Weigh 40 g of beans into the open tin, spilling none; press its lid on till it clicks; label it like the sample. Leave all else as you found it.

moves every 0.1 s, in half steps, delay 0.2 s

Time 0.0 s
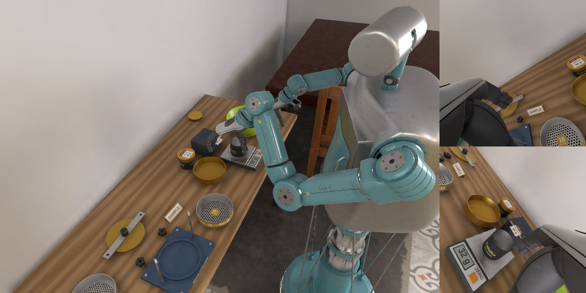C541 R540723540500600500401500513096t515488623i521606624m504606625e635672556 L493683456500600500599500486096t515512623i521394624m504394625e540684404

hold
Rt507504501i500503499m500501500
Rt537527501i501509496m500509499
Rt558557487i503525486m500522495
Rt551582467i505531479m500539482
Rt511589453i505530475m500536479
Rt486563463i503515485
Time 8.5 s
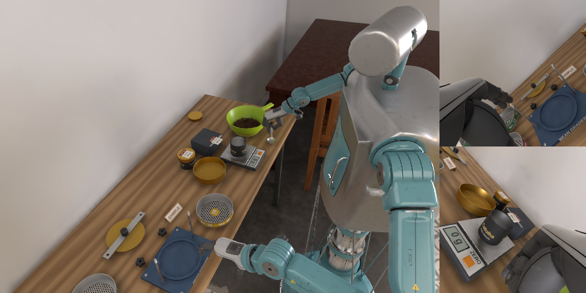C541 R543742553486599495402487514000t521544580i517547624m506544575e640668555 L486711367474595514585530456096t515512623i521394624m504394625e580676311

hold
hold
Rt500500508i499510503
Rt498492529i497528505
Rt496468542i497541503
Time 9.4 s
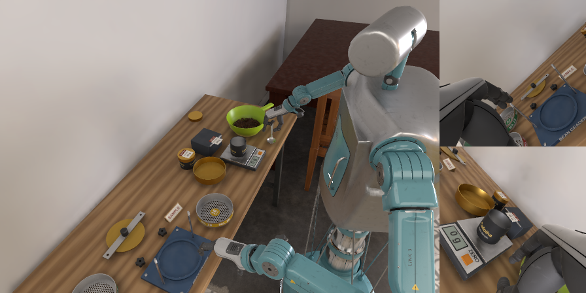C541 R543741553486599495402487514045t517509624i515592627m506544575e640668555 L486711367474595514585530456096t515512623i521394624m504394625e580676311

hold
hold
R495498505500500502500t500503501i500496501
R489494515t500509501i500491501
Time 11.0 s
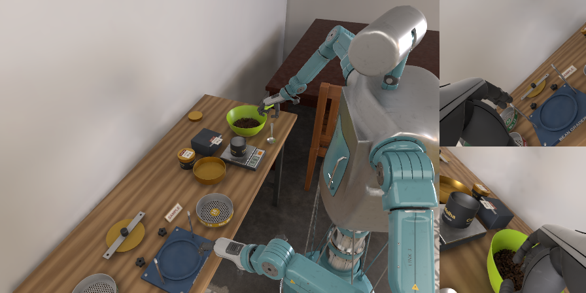C541 R545743582480597489403482513016t517525607i517568608m506544575e613642569 L486711367474595514585530456096t515512623i521394624m504394625e580676311

R550522529t500502500e527526493
R543522525499500502500t501504500e523530492
R531518517t500502499i500498499m500500499
R521512509498500500500t500501500i500501500
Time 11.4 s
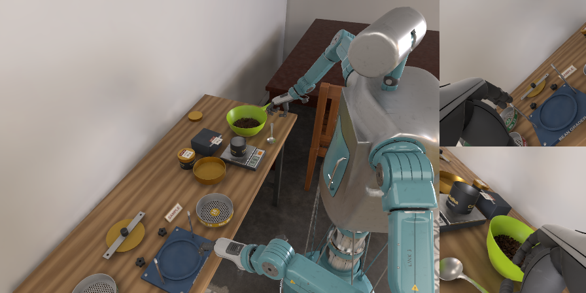C541 R556748588478597487403480514015t517525607i517567608m506544575e619647568 L486711367474595514585530456096t515512623i521394624m504394625e580677311

Rt500501500i500501500
R502502501i500501500
Rm500500501
hold
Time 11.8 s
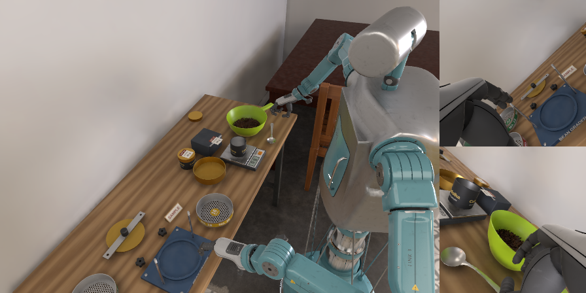C541 R559749589478597486403480514013t517527607i517567607m506544574e620649568 L486711367474595514585530456096t515512623i521394624m504394625e580677311

R500502500
R495518497500498500500
R491538496
R486558493500498498500
R481570490
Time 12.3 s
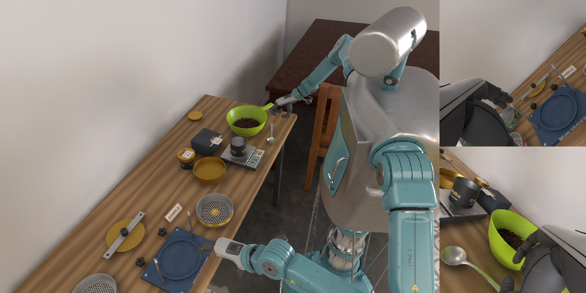C541 R558751589478597486403480513013t517527607i517567607m506544575e621652567 L486711367474595514585530456096t515512623i521394624m504394625e580677311

R477564489
R475548492502498500500
R478534495
R483528496
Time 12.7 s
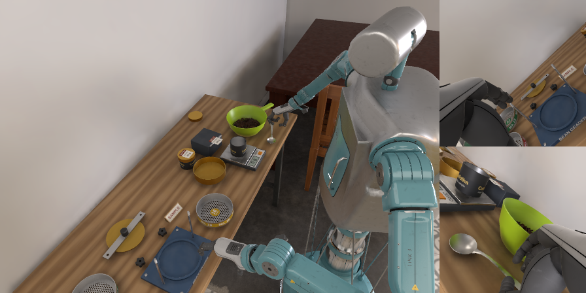C541 R555764587479597485403481512013t517527607i517567607m506544575e620668562 L486711367474595514585530456096t515512623i521394624m504394625e580677311

R487522499
R492514500i500500501
R496506499
hold
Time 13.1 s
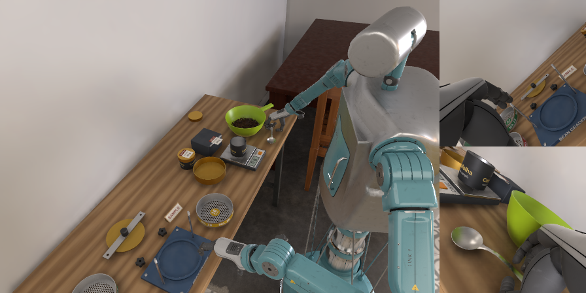C541 R551771586479597486403481512013t517527607i517567607m506544575e614676559 L486711367474595514585530456096t515512623i521394624m504394625e580677311

hold
hold
Rt500503500i500496500
Rt500505500i500494500
hold
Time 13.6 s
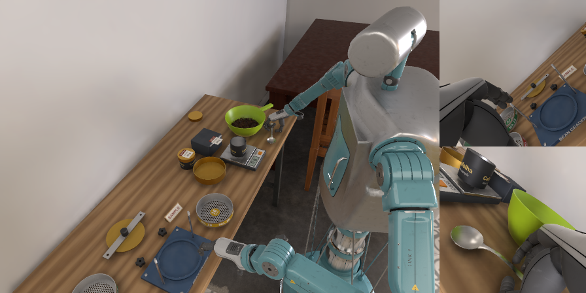C541 R550771586479597486403481512013t517527607i517567608m506544575e614676559 L486711367474595514585530456096t515512623i521394624m504394625e580677311

Ri501494500
Ri501494500
Rt501501500i501494500
Rt501502500i501494499
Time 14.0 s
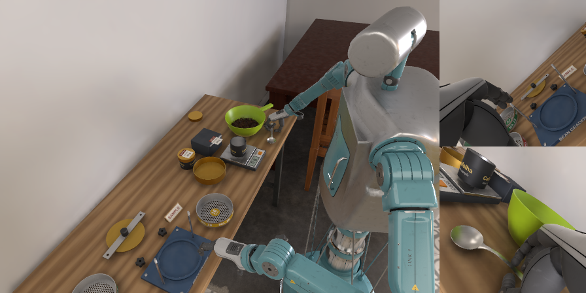C541 R550771586479597486403481512006t517532607i518561609m506544575e614676559 L486711367474595514585530456096t515512623i521394624m504394625e580677311

Rt500503500i500494499
Rt500504500
Rt500501499i500498499m500500499
Rt500502497i501497497m500500497
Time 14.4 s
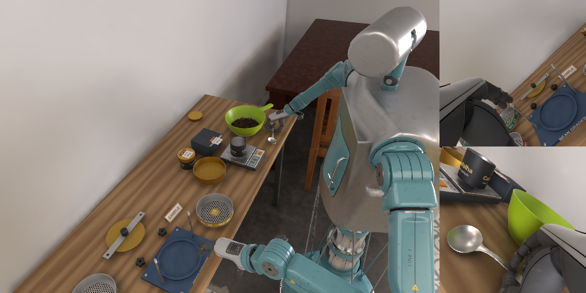C541 R550771586479597486403481512000t518534607i519555608m506544575e614676559 L486711367474595514585530456096t515512623i521394624m504394625e580677311

hold
Rt500504498i501495498m500500497
Ri500497500m500500497
Rm500500497
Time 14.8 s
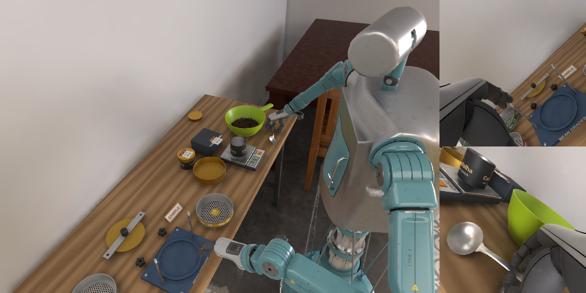C541 R551771586480597486402481512000t518535605i519552607m506544572e614676559 L486711367474595514585530456096t515512623i521394624m504394625e580677311

Rt500503500i500498499m500500497
Rm500500497
Rt501503500i501497499m500500497
R504500501499502496500m500500497
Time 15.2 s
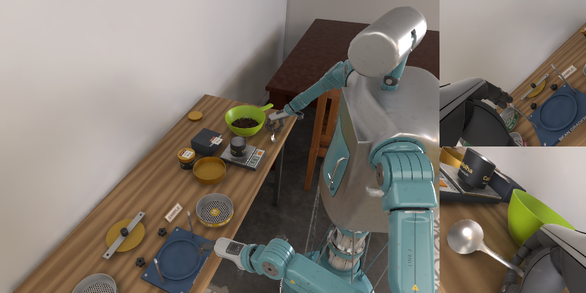C541 R550771586479597486402481512000t518537605i519550607m506544568e614676559 L486711367474595514585530456096t515512623i521394624m504394625e580677311

R509500504498504492500t500503499i500498499m500501498
R512500507497508488500
R514502507497510486500
R516502506496510484500
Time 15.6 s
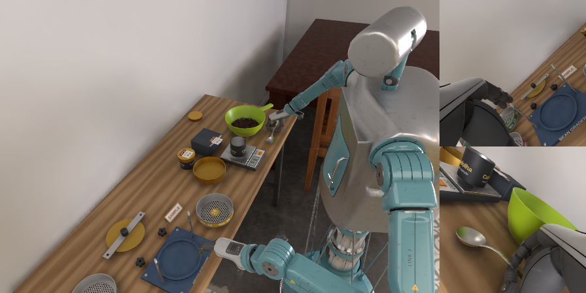C541 R551771587482597486402484513000t518538606i520550607m507544565e614675559 L486711367474595514585530456096t515512623i521394624m504394625e580677311

R516500508498508484500
R514500507499506486500
R509500504498504490500
R504500501499504494500
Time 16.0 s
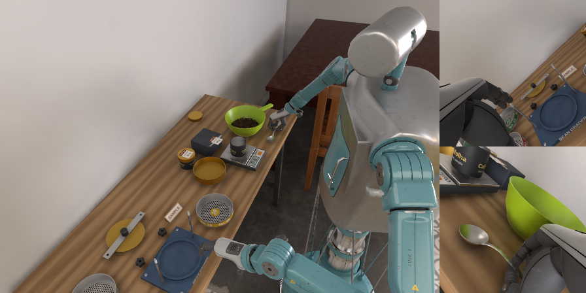C541 R555772588492598484402495520000t517539606i519550607m507545565e614671562 L486711367474595514585530456096t515512623i521394624m504394625e580677311

hold
hold
hold
Rt501501500i500501500m500500501
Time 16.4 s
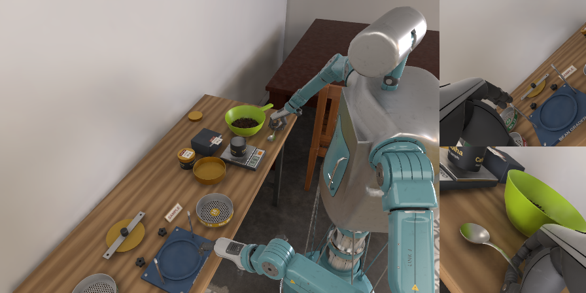C541 R557772589496599484403500523000t517539606i519550607m507545565e613669563 L486711367474595514585530456096t515512623i521394624m504394625e580677311

Rt500495501i499509501m500499505
Rt500491500i498516501m500499504
Rt500488502i498516500m500499507
Rm500500505
Rt500495500m500500505
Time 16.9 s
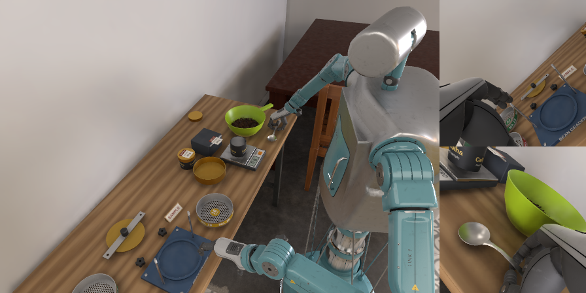C541 R557772589496599484403500523005t517533606i518561608m507544569e613669562 L486711367474595514585530456096t515512623i521394624m504394625e580677311

Ri500501500
hold
hold
R497500503500502500500
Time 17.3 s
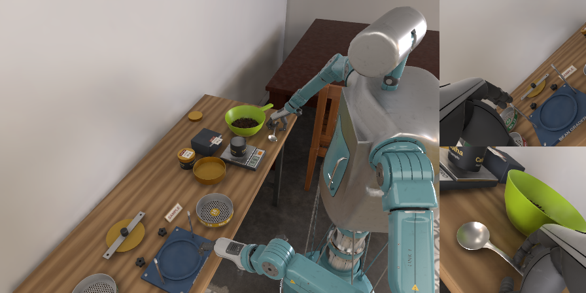C541 R557772589496599484403500523015t518526606i517568608m507544574e613669562 L486711367474595514585530456096t515512623i521394624m504394625e580677311

R493498506500502502500
R489498507500504502500
R488498509501506504500
R490498509
R493498506500504502500
